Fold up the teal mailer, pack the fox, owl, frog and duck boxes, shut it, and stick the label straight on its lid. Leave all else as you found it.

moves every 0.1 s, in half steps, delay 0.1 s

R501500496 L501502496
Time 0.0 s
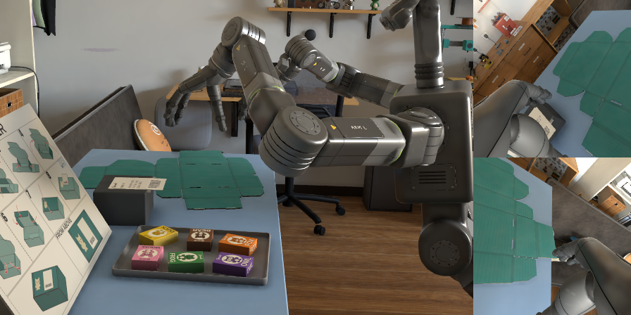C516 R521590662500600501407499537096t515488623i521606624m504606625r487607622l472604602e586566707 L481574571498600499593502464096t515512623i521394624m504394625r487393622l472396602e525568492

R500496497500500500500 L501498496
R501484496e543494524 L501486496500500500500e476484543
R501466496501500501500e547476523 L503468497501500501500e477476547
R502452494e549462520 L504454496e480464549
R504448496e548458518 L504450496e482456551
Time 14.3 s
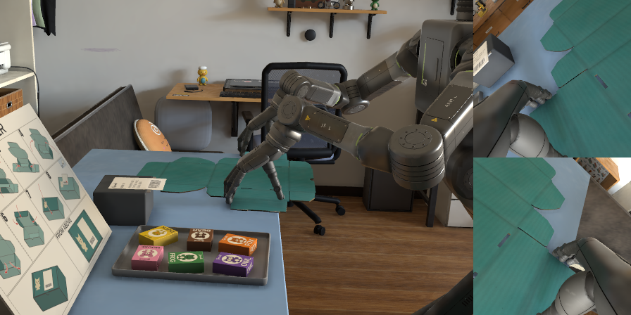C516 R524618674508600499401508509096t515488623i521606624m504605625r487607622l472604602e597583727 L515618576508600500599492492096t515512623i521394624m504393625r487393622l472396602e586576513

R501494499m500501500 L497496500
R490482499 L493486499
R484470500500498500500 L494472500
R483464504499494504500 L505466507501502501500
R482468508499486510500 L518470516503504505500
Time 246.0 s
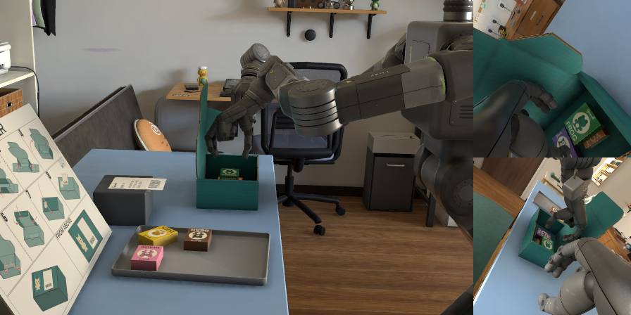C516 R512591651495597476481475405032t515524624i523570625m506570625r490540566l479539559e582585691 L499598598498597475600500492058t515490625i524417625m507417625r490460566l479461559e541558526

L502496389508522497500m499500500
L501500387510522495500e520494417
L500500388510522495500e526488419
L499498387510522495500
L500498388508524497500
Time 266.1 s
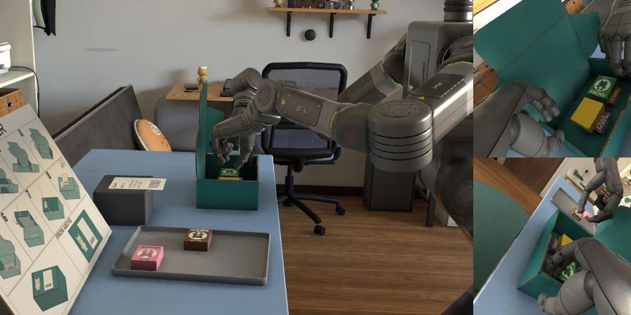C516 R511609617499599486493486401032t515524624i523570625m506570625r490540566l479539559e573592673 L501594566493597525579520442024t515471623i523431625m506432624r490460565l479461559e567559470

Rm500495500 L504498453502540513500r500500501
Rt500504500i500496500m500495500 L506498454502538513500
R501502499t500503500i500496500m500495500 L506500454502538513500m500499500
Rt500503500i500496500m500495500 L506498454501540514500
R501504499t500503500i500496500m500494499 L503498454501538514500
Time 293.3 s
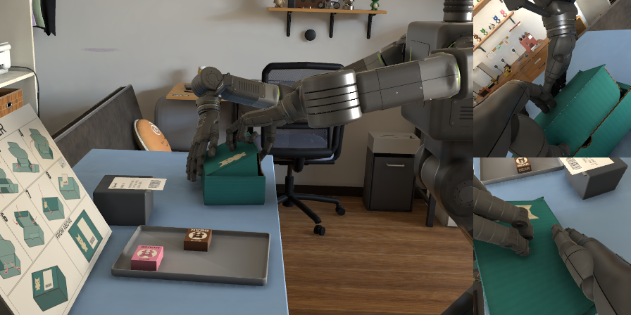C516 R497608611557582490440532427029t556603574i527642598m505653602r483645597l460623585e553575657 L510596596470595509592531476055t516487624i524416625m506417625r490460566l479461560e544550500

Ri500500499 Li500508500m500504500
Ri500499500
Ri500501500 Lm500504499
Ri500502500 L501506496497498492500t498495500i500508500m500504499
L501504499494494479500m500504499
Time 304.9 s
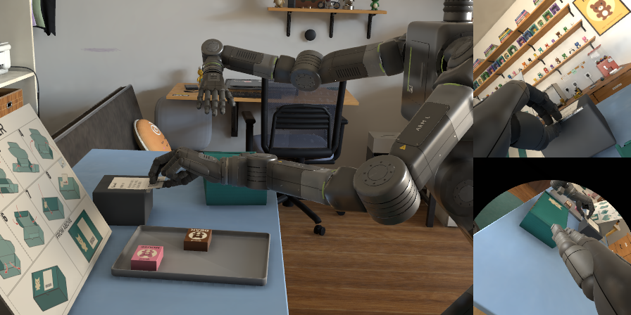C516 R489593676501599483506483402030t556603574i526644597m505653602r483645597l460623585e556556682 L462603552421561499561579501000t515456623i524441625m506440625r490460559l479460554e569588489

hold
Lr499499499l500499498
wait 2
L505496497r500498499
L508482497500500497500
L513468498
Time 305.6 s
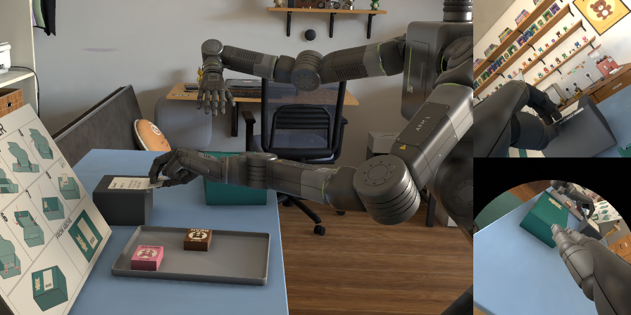C516 R489594676501599483505483402030t556603574i526644597m505653602r483645597l460623585e556556682 L462603552421561499561579501000t515456623i524442625m506442624r490458556l478458551e569587489

L515456498500500500500e478486510
L515448498500500503500i499503499m500502499e477484511
L513446498500500506500e477486514
L516446503501500508500e477492520
L521452513501500508500i500503499
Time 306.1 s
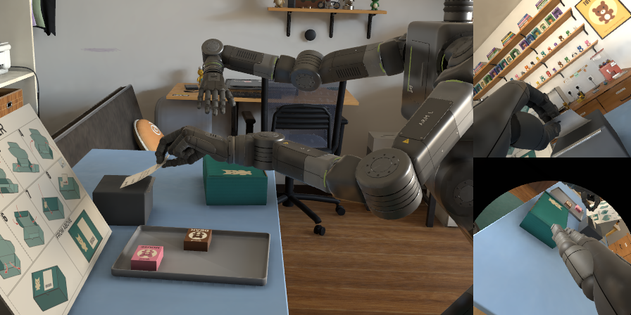C516 R489593676501599483505483402030t556603574i526644597m505653602r483645597l460623585e556556682 L465590552420560499560580501000t515455623i523444624m506443624r490457556l478458551e569583485

L536464532499498513500
L550480552500498516500
L564496573500496518500e482542578
L570502581498496520500e483546589
L573506586500496521500e486548600
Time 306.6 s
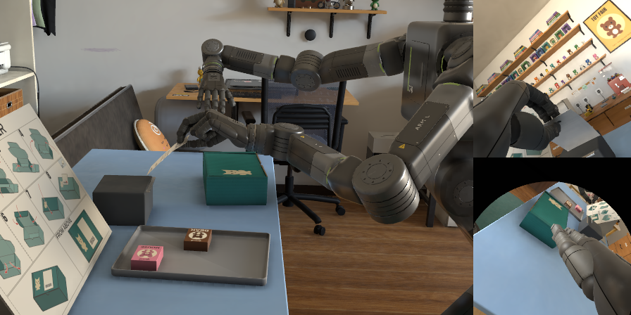C516 R489593676501599483506483402030t556603574i526644597m505653602r483645597l460623585e556556682 L476583564413549497549587501000t515455623i523444624m506443624r490457556l478458551e569587489

L573508586500496521500e490548606
L573506586500496521500e491544612
L572508585498496520500e493540614
L572508585497496521500e496534619
L572506585499496523500e499528622
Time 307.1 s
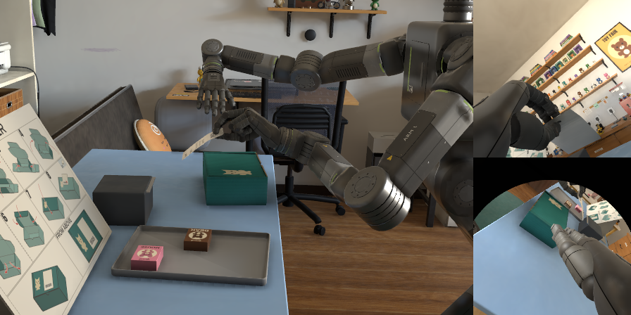C516 R489593676501599483506483402030t556603574i526644597m505653602r483645597l460623585e556556682 L495583587406533493533594502000t515455623i523444624m506443624r490457556l478458551e570597506

L572506585500496521500e503524623
L569506579500496518500e506518620
L544504550499498513500
hold
L501504496
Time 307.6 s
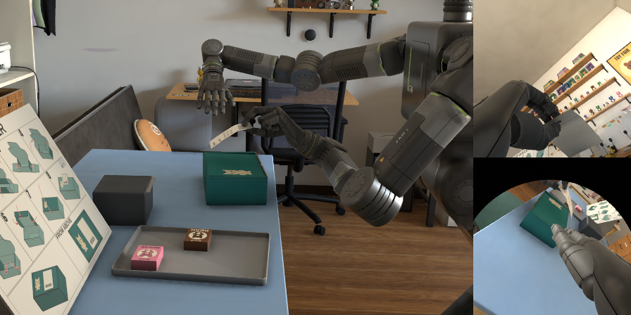C516 R489593677501599483506483402030t556603574i526644597m505653602r483645597l460623585e556556682 L510583605402518490517598502000t515455623i523444624m506443624r490457556l478458551e572603525

Lt500496499
hold
hold
Lm500503498
L500504497
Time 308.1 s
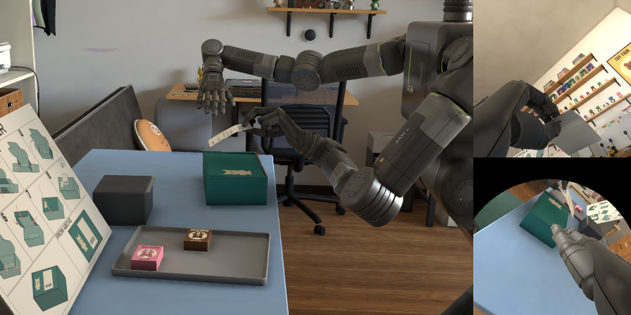C516 R489593676501599483506483402030t556603574i526644597m505653602r483645597l460623585e556556682 L509583605402518491518598502000t515456623i523444624m506443624r490457556l478458551e572603525

hold
L501504496
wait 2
R510504458 L501516496
R514510421e519536512 L501532496503502500500
R516516397 L500542494504502501500
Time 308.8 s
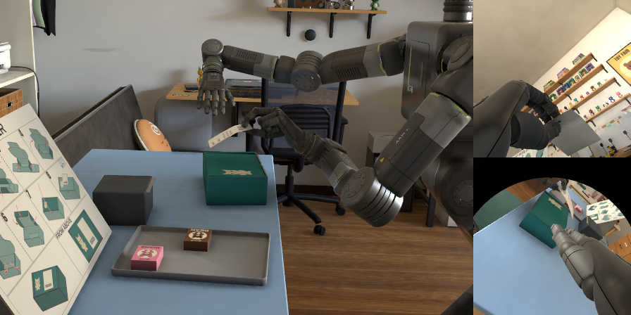C516 R489593674500599483505483402030t556603574i526644597m505653602r483645597l460623585e557558682 L509584605402518491518598502000t515456623i523444624m506443623r490457556l478458551e572603525

R517514393500500500500 L500542494504502501500
R515514393 L501538496
R513516397497498500500 L501534496501500496500
R511518409 L504528496502500486500
R512520417 L508522499504500474500
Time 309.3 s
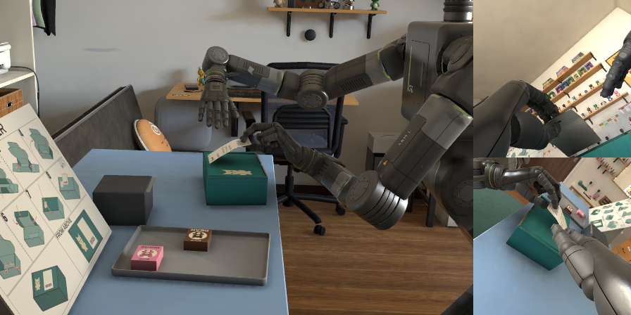C516 R492597649500599483506483402030t556603574i526644597m505653602r483645597l460623585e560571678 L509594604402518492518598504000t515456623i523444624m506443623r490457556l478458551e575605526

R512522426 L510514498504500474500
R511524430
R508526443
R505530464499500499500
R503532481496500499500
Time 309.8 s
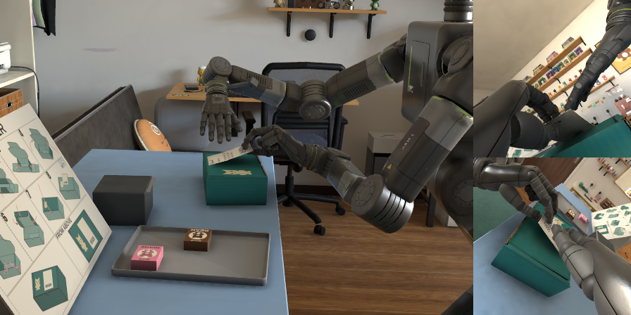C516 R494603630501598483506483402030t556603574i526644597m505653602r483645597l460623585e560578672 L510597605406533493532594506000t515456623i523444624m506443623r490457556l478458551e578606526

R503532487
R505532488497500500500
R504532490497500500500
R502530491
R502526494
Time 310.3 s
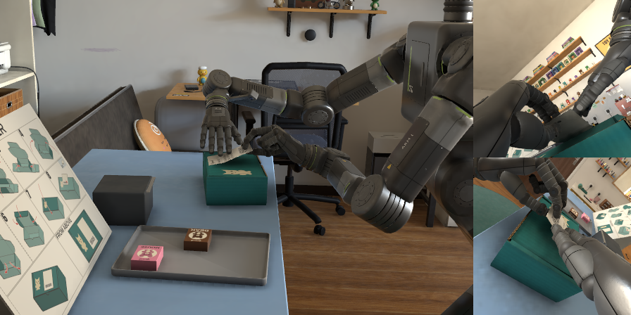C516 R494610627501598480506480402030t556603574i526644597m505653602r483645597l460623585e562581670 L510597605406532493532595506000t515456623i523444624m506443623r490457556l478458551e578606526

R503526497i501501499
R501528499i501501499
R501528499i501499501
R503532497r499499501 L500502497
R504530498i501496504
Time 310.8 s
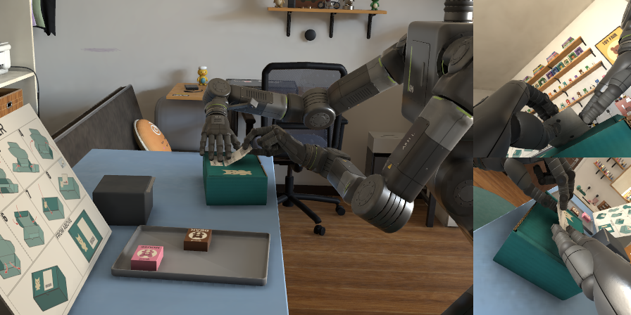C516 R494615627501597477506477403034t556603574i526648591m505656598r483646595l460623585e562583669 L510597605406532493532595506000t515456623i523444624m506443623r490457556l478458551e578606526

Ri501495506m499496505r499497504
R504522496i501495506m499494507
Ri501493508m499493508
Ri501492509r499495506
R504520498i501492510m499492510r499494507 Lt500496499m500501500
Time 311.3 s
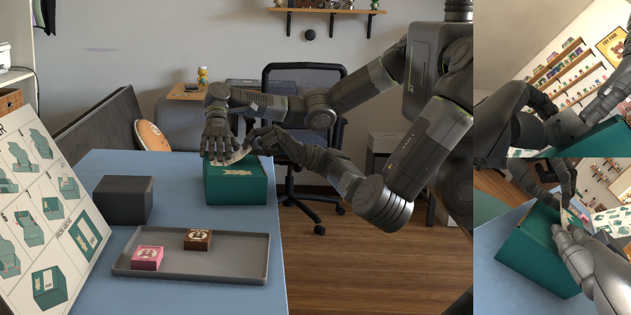C516 R494616626500597474506474404035t556603574i526649589m505657596r483648594l460623585e563584668 L510597605406532493532595506000t515456623i523444624m506443623r490457556l478458551e578606526

Ri501491511m499491510r499493507 L501498496500500497500t500499500i500501500
Ri502491511m499493509r499494507 L501494496501500496500t500501500i500499500m500499500
Ri502491511m499491510r499493507 Li500498500m500498500
Ri502490511r499494507 L503500497500500497500t500496499i500500499m500500499
Ri501491511m498490511r499493508 L510498498501500490500t500496499i500499500m500499500
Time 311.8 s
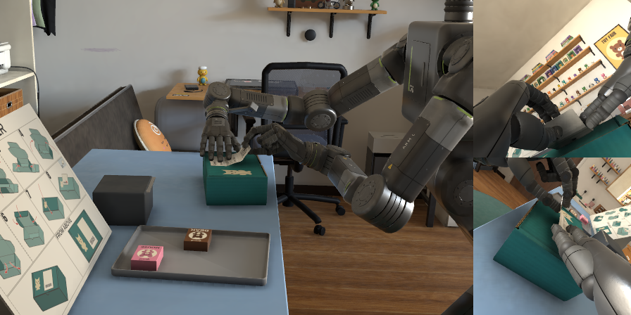C516 R494616626500596473506474404033t556603574i527647592m505656598r482646595l460623585e563584668 L510596604406534493534594506003t515461625i523443624m506442624r490457556l478458551e578606526

Ri501490511 L514496499503500484500t500499498i500496500m500496500
Ri501489512m498490511 L518496500502500483500t500510498i500489501m500489501r500502504l500501503
Ri501488513m498490511 L524496500502500486500t500515497i500486501m500486501r500501503e501502544
Ri501488513m498489511r499493507 L533494502502500489500t500513497i500490501m500491501r500502507l501502506
Ri499488513 L540496503t500508497i500496500m500497501l500501504
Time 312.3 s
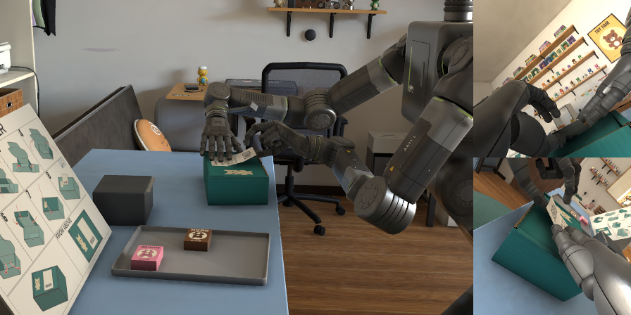C516 R494616626500596473507473404031t556603574i529645595m506655600r484645597l460623585e563584668 L513596604411544493544590507027t515475625i523433625m506432624r490458559l478459553e579607526

Ri497488512m495489511 L547496504r500500504l500500503
Ri497490510m494489511r496494506 L551496505t499501499r500500502l500500502
Ri496490510m493488512 L539498505t499500500i500500501r500500502
Ri495489511r500503498 Lt499498500
Ri494489511m493487513r501505495 Lt500497500l501500501
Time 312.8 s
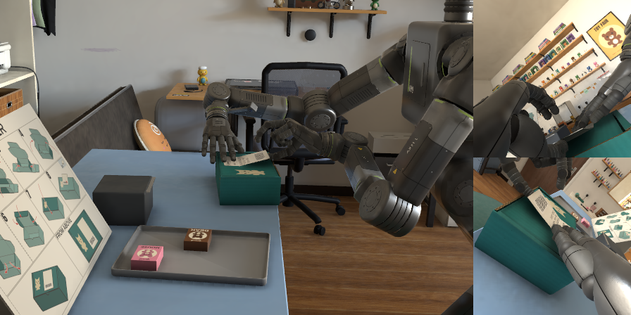C516 R495616626501596473509473404031t556603574i533644596m507655599r481639603l460623585e563584668 L521595605411546493545589508038t515482623i523429625m506429625r490459565l478460558e582609527

Ri493490511m494486514r501504495 Lt500497500
Ri492489511m494486514r501502497 L503504500t500497500
R496514502i492489511 Lt499497501
R496488502i491490510m495485515r500503496 Lt500498501
R505470510513506498500i491490509
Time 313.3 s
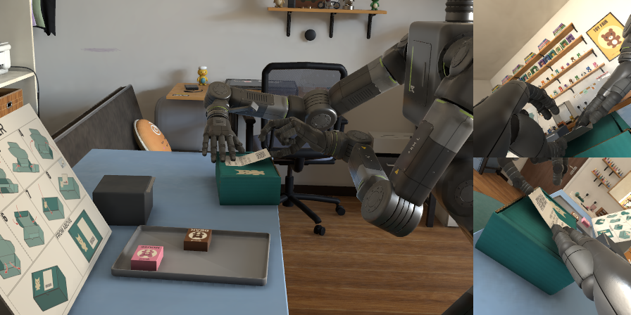C516 R495615626501596473509473404030t556603574i531643598m504654601r482642601l460623585e563584668 L523594606412546493546589508034t515479623i523429626m506429625r490459565l479460559e583609528

R536476526501508499500i493492507 L493506496
R559496539494506498500i498500499m499494505e567526575
R558522538496504499500i503507494 L500504497
R535538520i505508492m500500499
R516546506i504507493m503500500
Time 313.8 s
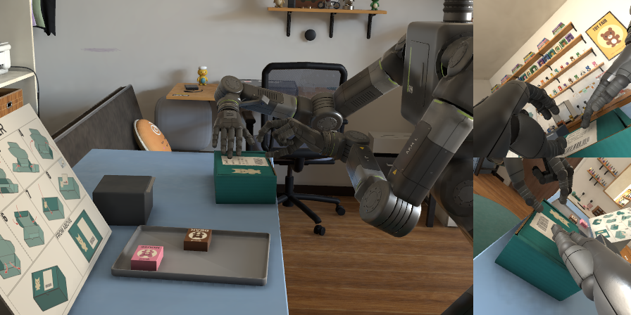C516 R503612633500596472505472404021t556603574i522636604m498643612r482642601l460623585e571587678 L522595606412547493546588508033t515477624i523429626m506429625r490459565l479460559e582609528

R507536501t500501500m503496504
R505502497m505495506
R515476489i501501499m506495506
R538464475m507496505r500502497 L498504496
R553474467m508500500r500504495 L498504496
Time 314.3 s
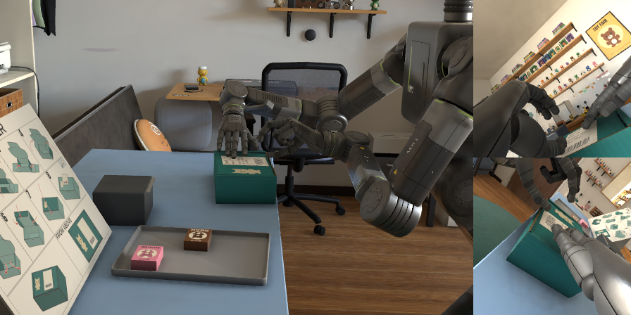C516 R506614633500596471504471405027t556604574i526643597m499649607r482642601l460623585e574589679 L522595606412547493546588508033t515477624i523429626m506429625r490459565l479460559e583609527

R545506470m504505495
R526530483m501505494 L500504497
R511538491m499504496
R503536497m499502498r500502498
R500534497
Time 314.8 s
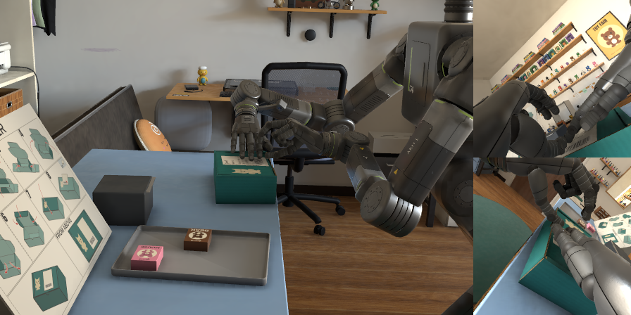C516 R514615628500596473504473404029t556604574i527643597m505653603r483644599l460623585e580593680 L521595606412547493546588508033t515477624i523429626m506429625r490459565l479460559e582609527

R503532497r500496504
Rr499497503
Rr499497503
Rm500495506r500496504l501500500
Ri500497504m500494507
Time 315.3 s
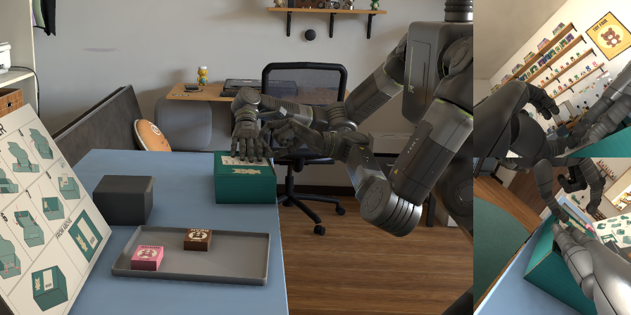C516 R514618628500595469504469405033t556604574i526646594m504657597r482648593l459623585e581594680 L522595606412547493546588508033t515477624i523429626m506429625r490459565l479460559e582609527

hold
Ri501496505m500493508r500495506
Ri501495506r500494507l500499501
Ri501495506m500492509 L498504496
Ri501495506r500496505
R501518499i500494506m500492509r500495506
Ri500494507m500492509
Rr500494507
R501516499m500492510 Lt500502500i500498499m500498500
R500496500i501494507m500491510r500494507 L508498494t500507500i500493499m500493500
R499472499m500490511r500493508 L522492490501502499500t500502500i500498500m500498500
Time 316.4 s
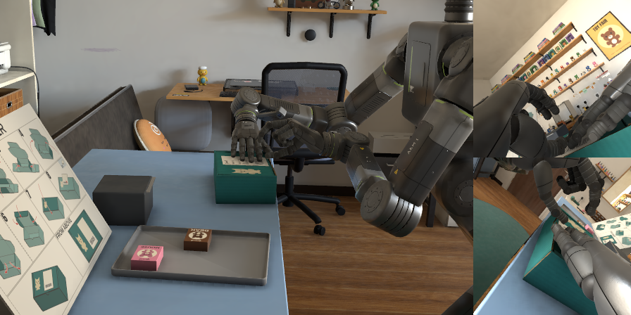C516 R514618628500595468505468405031t556604574i527644596m504656599r482646595l460622585e581594680 L522595606412547493546588508034t515478624i523429626m506429625r490459565l479460559e582609527

R479464487510502498500 L537486476500504497500t500505500i500495500m500495500e504502517
R454472473506504500500i500499500r500499501 L544484459500506497500t500509500i500491500m500491500e507502498
R450498469i499503496m500503497r500504496 L543486436t500510500i500490500m500490500e510502477
R463526475503502500500i499504495m500506493r500505495 L536490417500504500500m500493500e512500462
R481542488i500504496m500506493 L524490406e508496451
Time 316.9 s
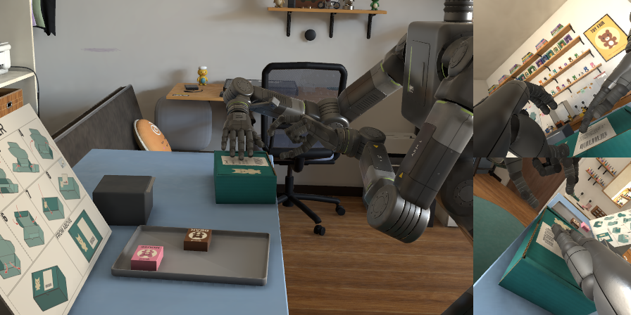C516 R507612624500596472503472404024t556604574i527640601m504647609r482642601l460622585e573590676 L530591599412548496548588506056t515489624i523417625m506417625r490459565l479460559e585610519

R496540496i500502498 L514490403e507492447
R501512499m499499501r500499501 L508490400e507486447
R503480500m499499502r500498502 L505492400e507482447
R499466526i500498502 L501496429
R495470560m500499502 L499502465
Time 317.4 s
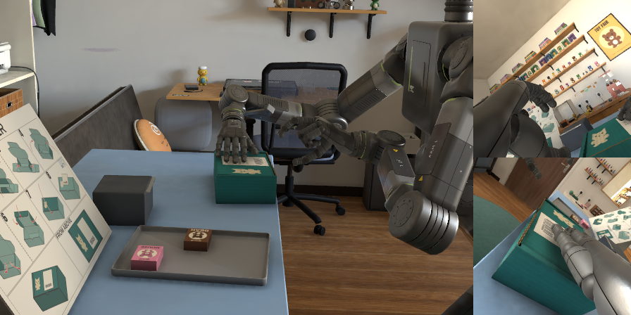C516 R505615623500596471502471404030t556604574i527644596m504654600r482645597l460622585e572591674 L534588575412548497548588505061t515491624i523415625m506415625r490459565l479460559e589604494

R496498568
R498526551
R501544523i500501500
R502540504 L500504494
R501510496
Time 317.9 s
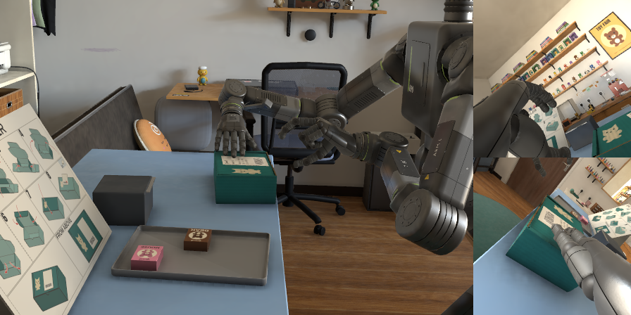C516 R504616636500596472502472404030t556604574i527644597m504655600r483645597l460622585e573588679 L534587571412548497548588505061t515491624i523415625m506415625r490459565l479460559e590602490

R504480496i500499500
R531466498i500498502m500496504r500497503
R568470501i501501498
R577500504i501501498r499500500
R555526501m500501499r500501500
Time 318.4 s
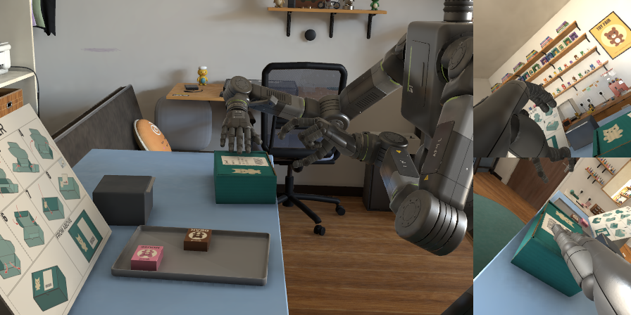C516 R510612636500596472502472404028t556604574i526641600m504652603r483644598l460622585e578590683 L534587571412548497548588505061t515491624i523415625m506415625r490459565l479460559e590602490

R528540498
R508540497
R500512497r500501499
R500480494i500501499r500499500
R502466467i500501499m500497503r500499501
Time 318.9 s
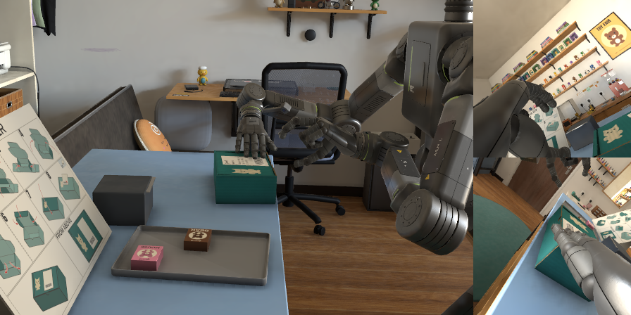C516 R518617637500596471502471404030t556604574i527643597m504655599r482646596l460622585e585593685 L534587571412548497548588505061t515491624i523415625m506415625r490459565l479460559e590602490

R504472435i500502497m500499501
R505500427i500503496
R504526447i500502497
R503542473i500502497
R501544490
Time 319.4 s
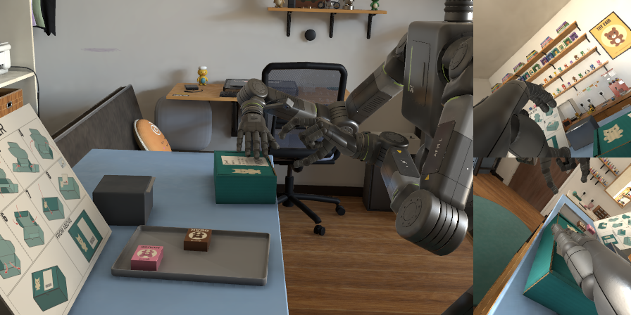C516 R518614625500596473502473404030t556604574i527644597m504653602r482646597l460622585e583594681 L534587571412548497548588505061t515491624i523415625m506415625r490459565l479460559e590602490

R500530497
Ri500496504m500498502r500498502
Ri500498502m500498503
Ri500495505m500496506r500496504
Ri501498501m500496506
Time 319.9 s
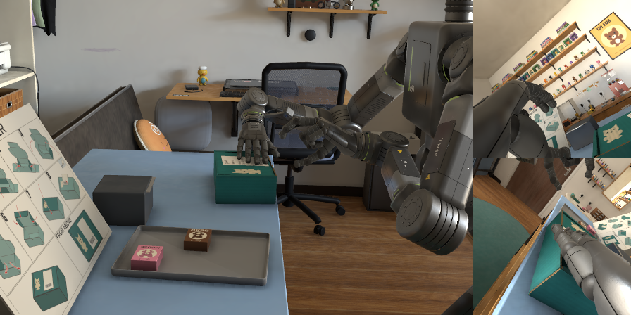C516 R518618624500595469502469405031t556604574i526645596m504656598r483647595l460622585e584596680 L535587571412548497548588505061t515491624i523415625m506415625r490459565l479460559e590602490

Ri500495504r500496504
Ri501498501m500495506r499497504
Ri500495504m500494506 L497506495
Ri501498500r499497504 L497508495
Ri501495503r500496505
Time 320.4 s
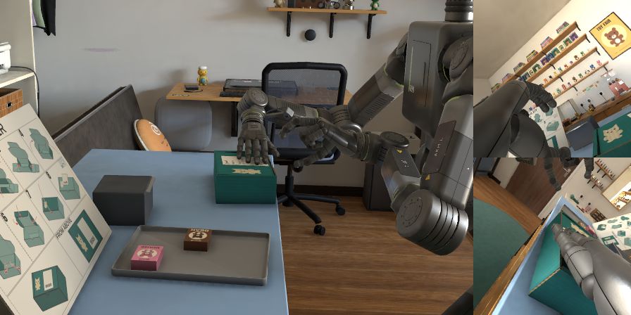C516 R518618624500595469502469405031t556604574i527644596m504656599r482647595l460622585e584596680 L535587571412548497548588505061t515491624i523415625m506415625r490459565l479460559e590602490

R500516500i501497500r500495505
Ri501501497m500495506r500495506
Ri501500500r500494506
R500506500i500499501m500494507r500494507
R500480500i500501500r500493508
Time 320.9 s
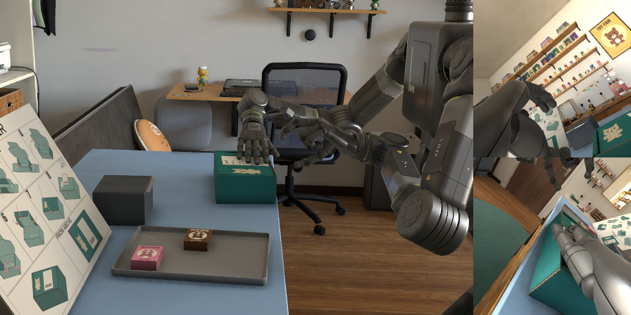C516 R518618624499595469503469405031t556604574i528645593m504656598r482647595l460622585e584596680 L534588571412548497548588505061t515491624i523415625m506415625r490459565l479460559e590602490

R500456506i499500502m500493508
R500444518m500494507
R499446537i499498503m500501499r500502498
R501454562m500504496r500504496
R501460584r500504496
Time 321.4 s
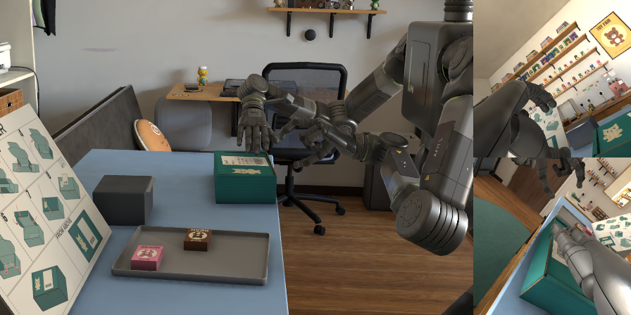C516 R518608628500596472502472404027t556604574i527644596m504649607r482641602l460622585e582592683 L534588571412548497548588505061t515491624i523415625m506415625r490459565l479460559e590602490

R502466595r500502497
R502468598
R502470600
R500470599
R500470599e518442558
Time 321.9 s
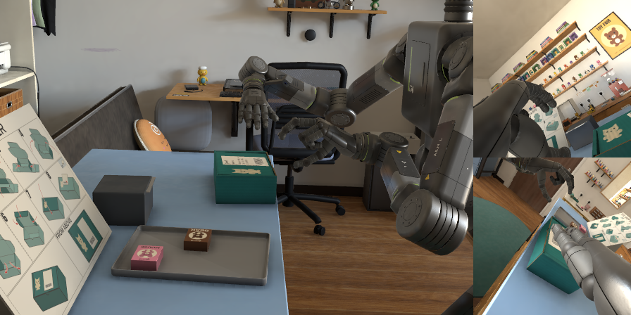C516 R519598652500596472502472404029t556604574i527643596m504653602r482645597l460622585e584585694 L534588571412548497548588505061t515491624i523415625m506415625r490459565l479460559e590602490

R500468599e519430563
R502468600e516428557
R502474585e512440540
R501486547 L498504496
R501496511
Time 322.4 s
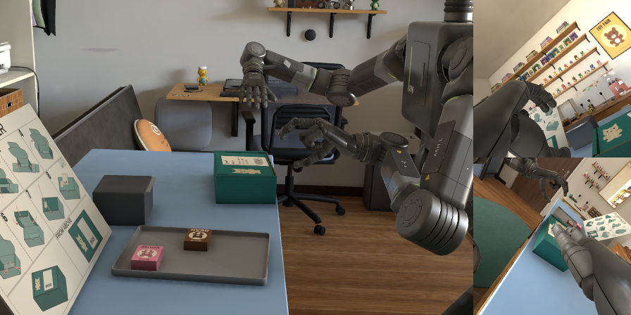C516 R519590678500596472502472404029t556604574i527643596m504653602r482645597l460622585e587570705 L534588571412548497548588505061t515491624i523415625m506415625r490459565l479460559e590602490

hold
hold
hold
hold
L500494482501500501500t500504500i500496500m500496500
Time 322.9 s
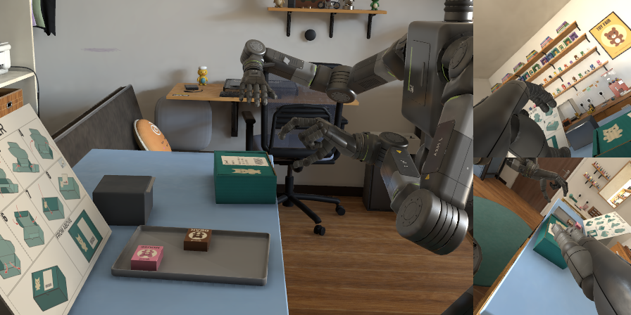C516 R519590680500596472502472404029t556604574i527643596m504653602r482645597l460622585e587569706 L534587571412548497548588505061t515491624i523415625m506415625r490459565l479460559e590602490

L499484465502498504500t500510500i500490500m500491500
L499480456501494508500t500514500i500488500m500486500
L495482458501492514500t500516499i500488500m500484500
L493482459501492517500t500512499i500492500m500488500
L493482459501492517500i500494499
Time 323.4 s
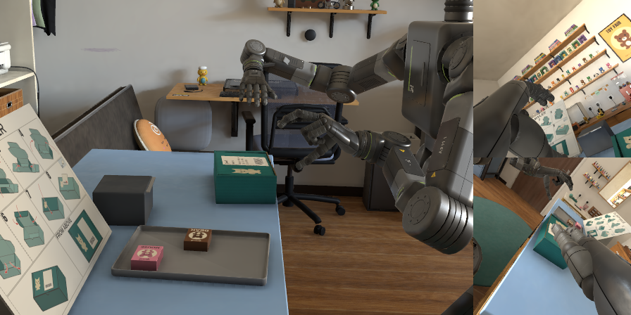C516 R519590680500596472502472404029t556604574i527643596m504653602r482645597l460622585e587569706 L534582564409541494541591508095t515509624i524400625m507397625r490459565l479460559e592599485

L495482458501494517500i500496499e481504518
L495482458501494517500e478502516
L493482457498496517500
L493482459500496516500
L495490472499498510500
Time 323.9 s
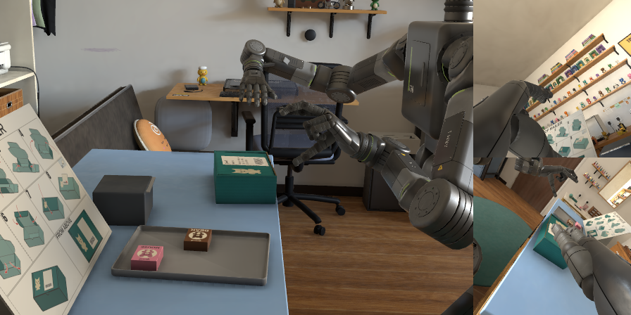C516 R519590680500596472502472404029t556604574i527643596m504653602r482645597l460622585e587569706 L532576554404528490527596509096t515512623i524394624m507394625r490459565l479460559e592594477

hold
hold
hold
hold
hold
